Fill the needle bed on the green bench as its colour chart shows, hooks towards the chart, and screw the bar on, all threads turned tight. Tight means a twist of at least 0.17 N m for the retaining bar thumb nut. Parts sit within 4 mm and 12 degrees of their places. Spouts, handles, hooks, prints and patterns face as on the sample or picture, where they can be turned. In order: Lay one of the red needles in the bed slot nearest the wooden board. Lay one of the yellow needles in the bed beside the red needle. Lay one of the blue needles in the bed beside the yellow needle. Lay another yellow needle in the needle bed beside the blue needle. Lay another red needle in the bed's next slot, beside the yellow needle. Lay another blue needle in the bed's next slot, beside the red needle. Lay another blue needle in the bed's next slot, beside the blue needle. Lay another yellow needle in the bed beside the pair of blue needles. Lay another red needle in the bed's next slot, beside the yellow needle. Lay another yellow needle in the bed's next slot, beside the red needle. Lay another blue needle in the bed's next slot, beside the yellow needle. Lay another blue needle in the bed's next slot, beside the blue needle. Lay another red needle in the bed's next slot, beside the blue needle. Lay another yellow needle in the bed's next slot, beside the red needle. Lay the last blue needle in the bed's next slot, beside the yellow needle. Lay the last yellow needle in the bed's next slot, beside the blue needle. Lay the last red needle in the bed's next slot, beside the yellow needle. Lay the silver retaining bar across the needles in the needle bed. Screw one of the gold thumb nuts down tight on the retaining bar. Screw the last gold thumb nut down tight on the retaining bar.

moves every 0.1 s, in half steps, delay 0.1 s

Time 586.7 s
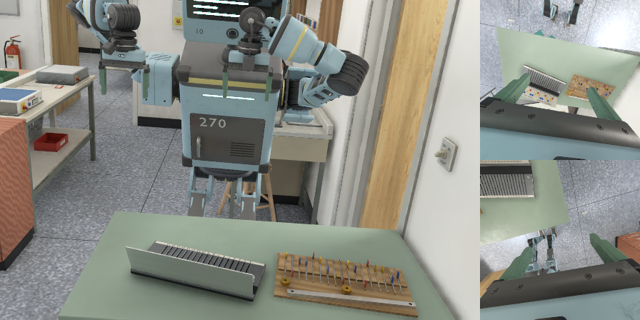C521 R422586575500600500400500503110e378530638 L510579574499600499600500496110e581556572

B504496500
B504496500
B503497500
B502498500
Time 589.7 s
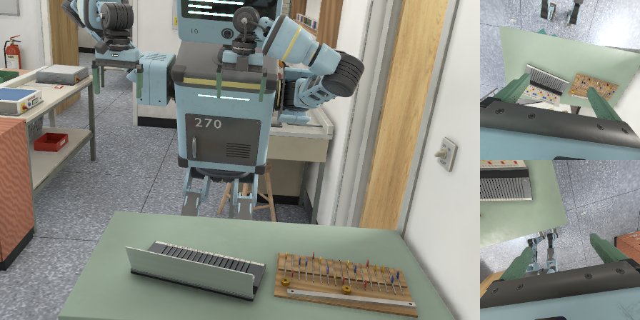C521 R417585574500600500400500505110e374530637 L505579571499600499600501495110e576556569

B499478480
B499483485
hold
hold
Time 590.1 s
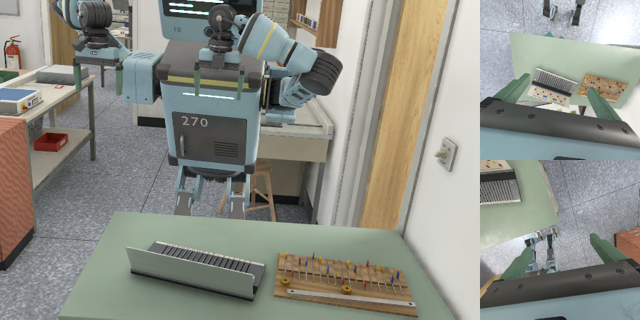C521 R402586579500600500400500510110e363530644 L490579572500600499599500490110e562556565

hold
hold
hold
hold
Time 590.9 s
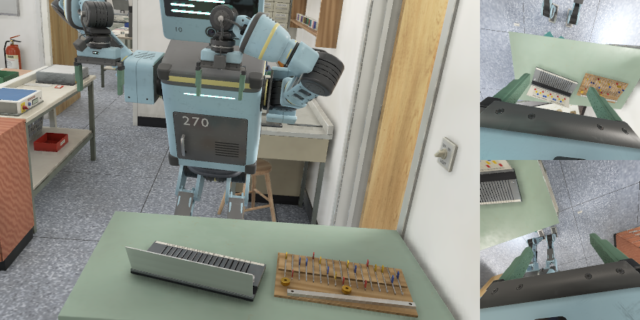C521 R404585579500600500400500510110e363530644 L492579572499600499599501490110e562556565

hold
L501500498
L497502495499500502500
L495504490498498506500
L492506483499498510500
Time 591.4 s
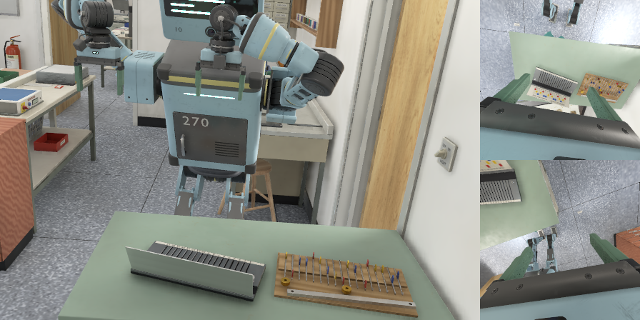C521 R404585579500600500400500510110e363530644 L491579571499600499599501490110e562556565

L492508477499498512500
L490510470496498515500
L488512463495496517500
L485514456494496521500e517538490
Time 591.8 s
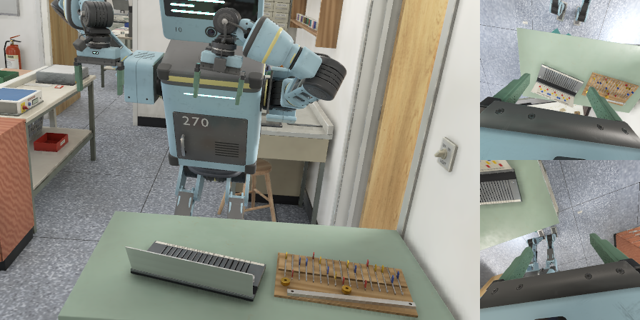C521 R404585579500600500400500510110e363530644 L489581566490599497599510491110e565560564

L485516450491494523500e517542490
L487516442491494524500e521540493
L488516434488494526500e524544495
Re500498500 L492518427486492527500e528548496
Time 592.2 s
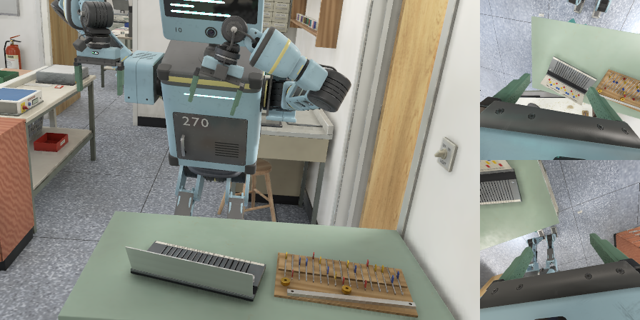C521 R404586579500600500400500510110e363531644 L486584556474596491597525494110e569568563

L497518422484490527500e532554499
L504518414480490527500e534552504
L510520407476488526500e538556507
L520520402472486523500e535562508
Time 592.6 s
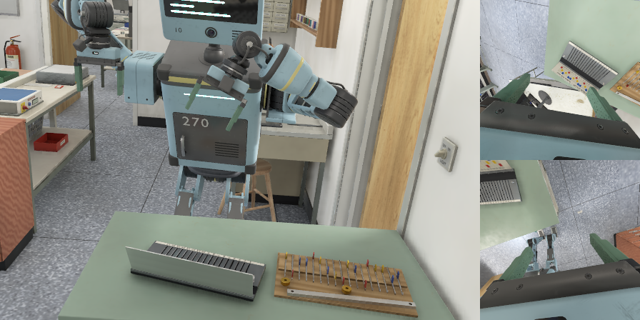C521 R404586579500600500400500510110e363530644 L486588539457587478590543496110e575579563

L531528399471486521500e537568510
L543522394467484520500e541562518
L555524395464484517500e545562525
L569526397459482511500e546562530
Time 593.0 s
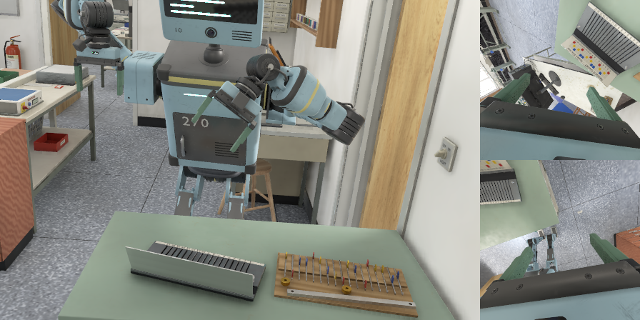C521 R404585579500600500400500510110e363531644 L492592517447572456582557494110e583592565

L582530403457482504500e546562534
L592532410455482497500e547562540
L603530417453482491500e546556544
L610530430451484484500e546552551
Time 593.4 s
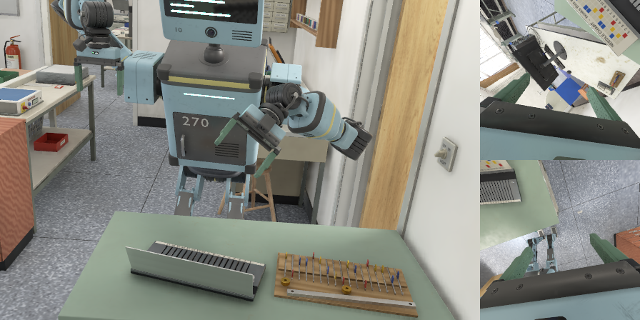C521 R404585579500600500400500510110e363531644 L509598496452552430581557487110e593605572

L616530444450486477500e547548555
L614526458451488469500e546540557
L608524471451492461500e544534558
L594514483448496456500
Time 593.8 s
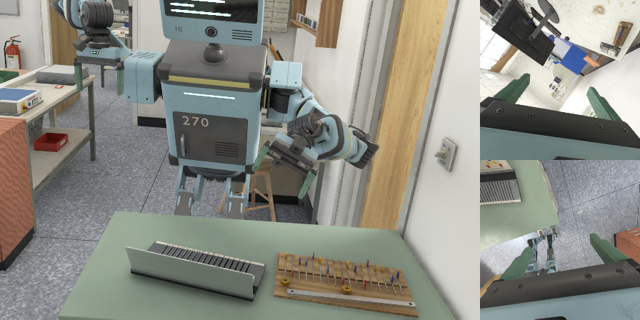C521 R404586579500600500400500510110e363530644 L534604483467530410591536479110e603615584

L574502494448502450500
L548492501449510446500
L519480507448518443500
L488474513448526443500e516494517
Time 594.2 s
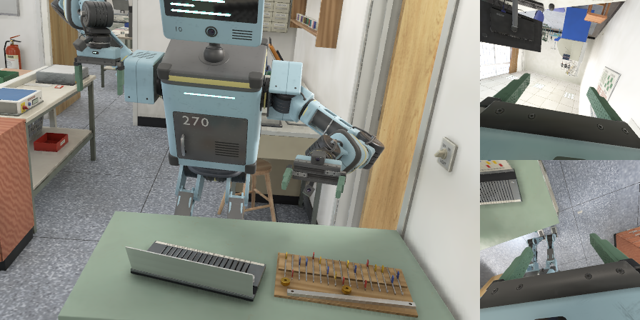C521 R404585579500600500400500510110e363530644 L550605481472505404595491471110e611618595

L462472518451532446500e511486505
L443476523455536447500e504482495
L434484527459540449500
L431496530463544448500
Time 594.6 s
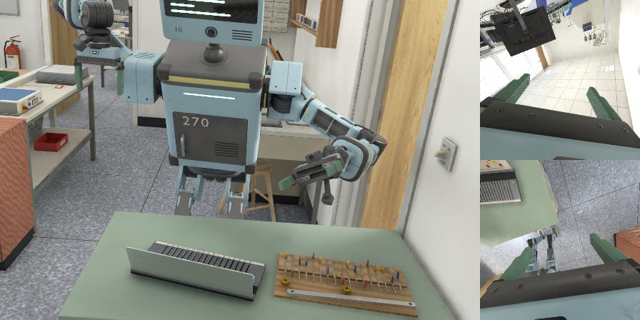C521 R404585579500600500400500510110e363530644 L543600485450487415574443465110e613616596

L432508535467544447500
L440518537472542446500e494472477
L450532536476542445500e492474477
L463544535482540445500e490474476
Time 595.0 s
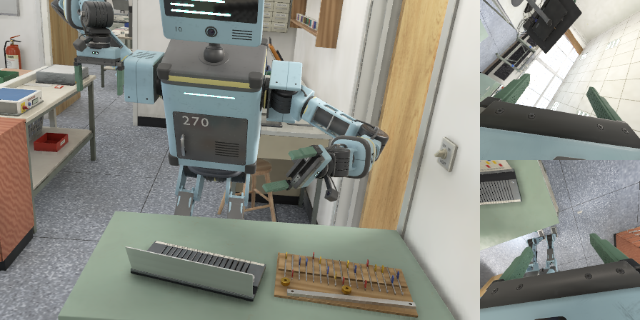C521 R404586579500600500400500510110e363530644 L529601492422494438533412466110e612611592

L478550533485538444500
L494558529487536442500
L511560526492534441500
L527560522496530443500
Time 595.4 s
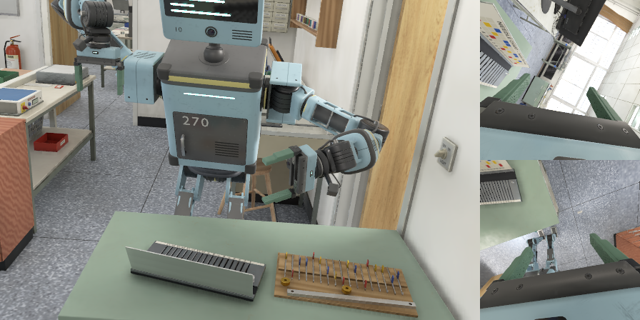C521 R404585579500600500400500510110e363530644 L524612499411524461485404475110e610605588

L540558520498526443500
L551554517499522446500
L563546514503520447500
L569540512505516447500
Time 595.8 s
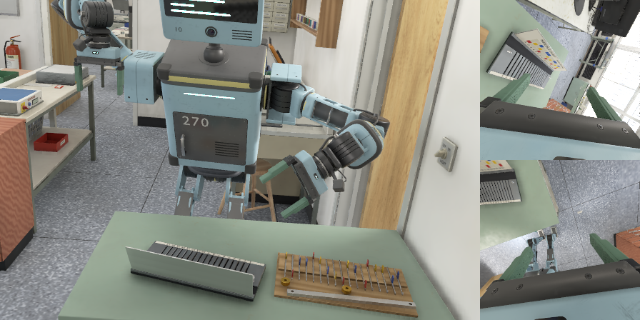C521 R404585579500600500400500510110e363530644 L531624503423559476443419484110e609599585

L574532509506514450500
L576524509507510452500
L578516510508508457500e496468493
L577508508508506459500
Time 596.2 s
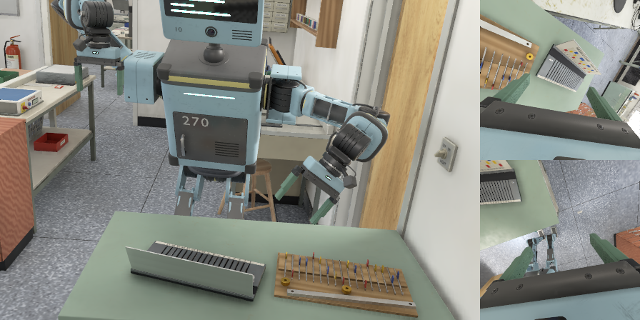C521 R404585579500600500400500510110e363530644 L547632505448584486416447489110e608593583

L575502507507504460500
L570498510508502465500
L566494511509500469500
L558492508508500473500
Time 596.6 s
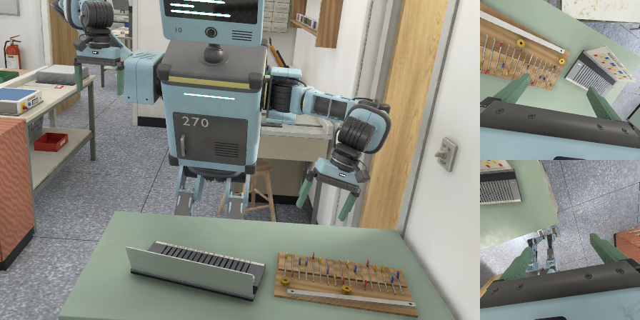C521 R404585579500600500400500510110e363531644 L563633507474596492404473489110e607588582

L552490507507500475500
L544490506506498479500
L536490506505498483500
L527492506504498487500
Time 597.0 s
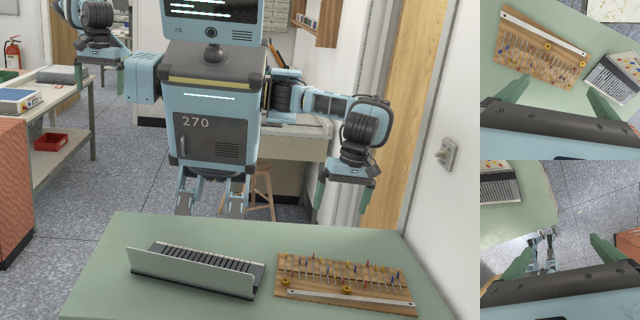C521 R404585579500600500400500510110e363531644 L575631509492600498401492487110e607585582

L520492504503500490500
L513494504502500494500
L506498502
hold
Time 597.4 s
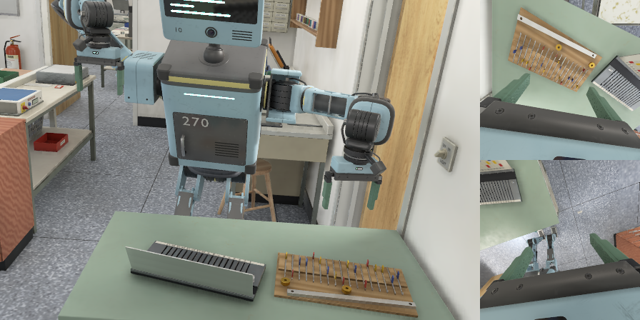C521 R404585579500600500400500510110e363531644 L579629510500600500401499487110e607584582

hold
L509510507500502500492
L518522516500504500472
L533540528500508500500
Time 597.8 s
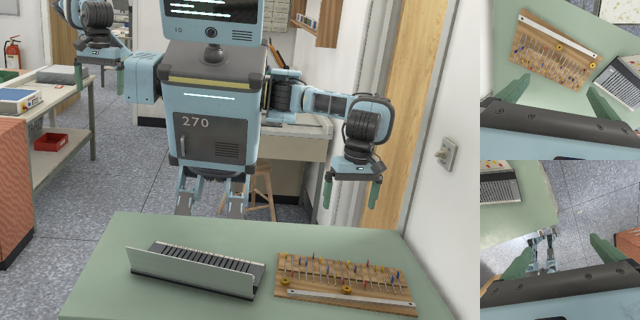C521 R404585579500600500400500510110e363531644 L580630510500600500401500487103e607584583

L545554538500512500467
L557568548500516500500e546518559
L564576554498518499462e545516561
L567578557498518501500
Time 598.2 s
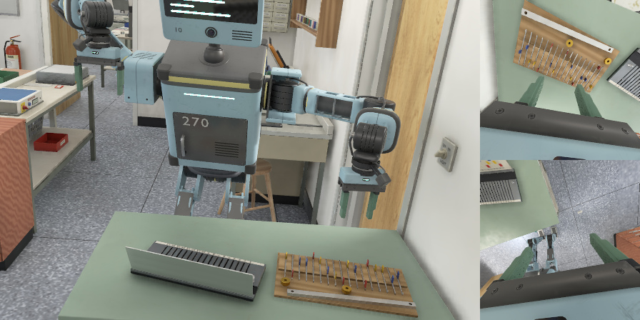C521 R404585579500600500400500510110e363530644 L591643519500600499400500497049e617589595

L565578556499516502471
L557576548500514500500
L545578538498512499493
L530574525498508499500
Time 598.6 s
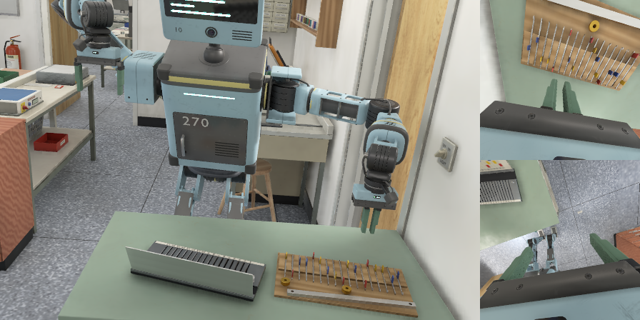C521 R404585579500600500400500510110e363531644 L603658529500600498400500508013e622592604

L516566515500504500500
L507552506500502500500
L503538503
L500520500
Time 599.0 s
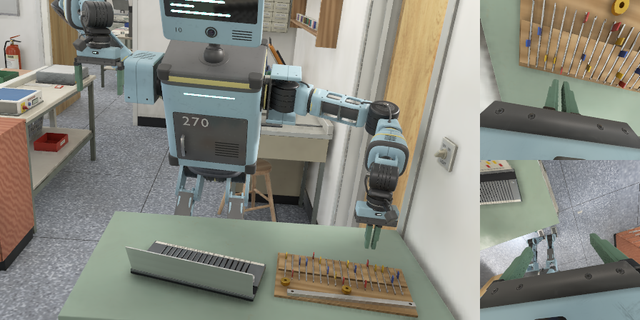C521 R404585579500600500400500510110e363531644 L607672533500600498401500512008e623595607

L500506500
hold
L500500500
L501502498
L498510493
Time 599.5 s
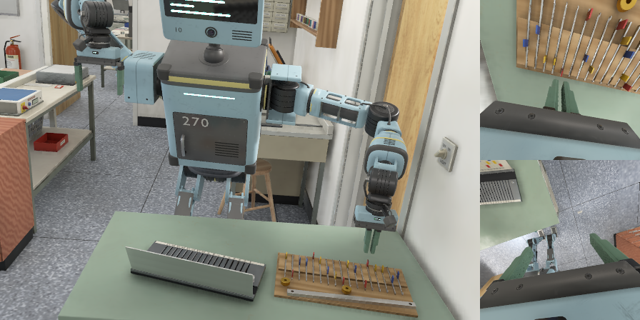C521 R404585579500600500400500510110e363531644 L607674533500600498401500512008e623596606

L498518487
L496526486
L497530489498500499500
L498528493
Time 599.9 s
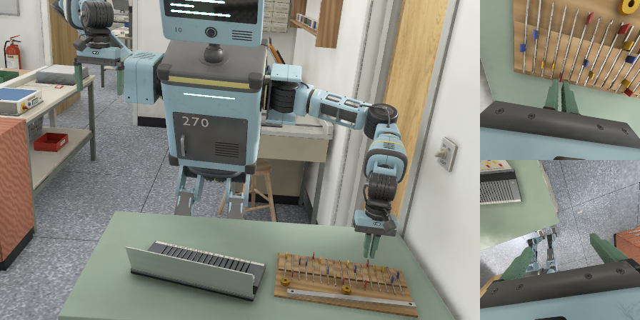C521 R404585579500600500400500510110e363531644 L607678531500600498401500512008e622597604

L502524499
hold
L500504500500500500492
hold
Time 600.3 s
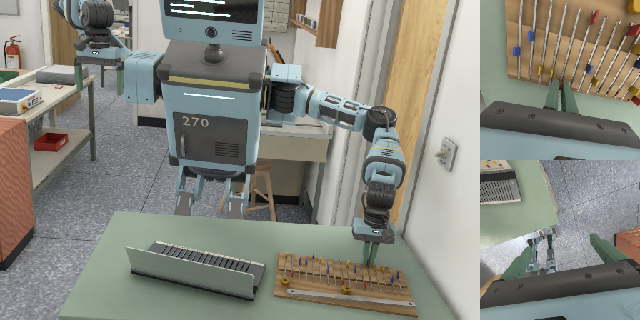C521 R404585579500600500400500510110e363531644 L607683530500600497401500512008e621599602

hold
hold
L500498500
L500484500
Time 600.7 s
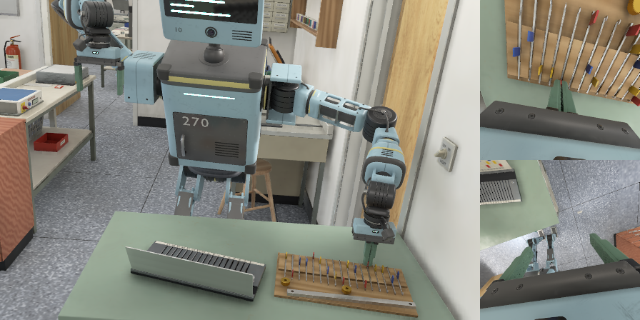C521 R404585579500600500400500510110e363531644 L607683530500600497401500512002e621599602

L498466499
L496452499
L492446500e505478506
L468444495500502500500
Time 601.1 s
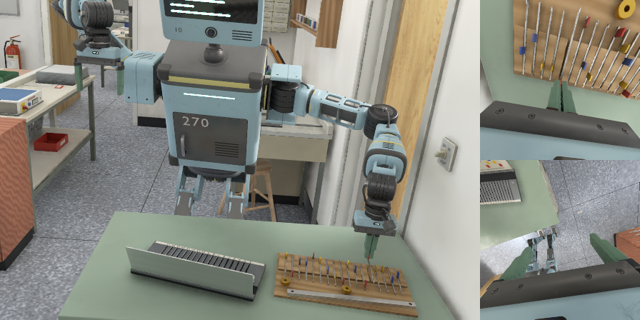C521 R404585579500600500400500510110e363531644 L606675530500600497401501512002e622597604

L438448491502504501500
L406470488502504499500
L384488485501506498500
L373498484500506500500
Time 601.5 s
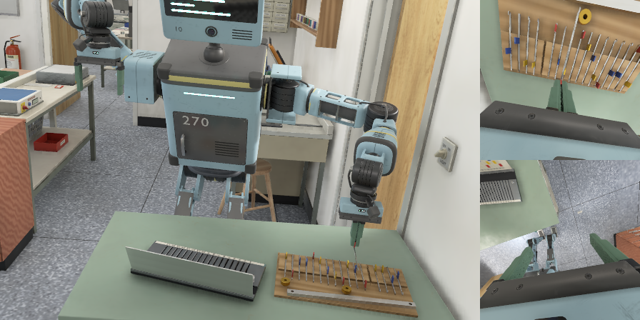C521 R404585579500600500400500510110e363530644 L591667528501600498401501515002e620594600

L374500483501506502500e458502438
L373502484502506501500
L374500483500506500500
L373500484500504500500
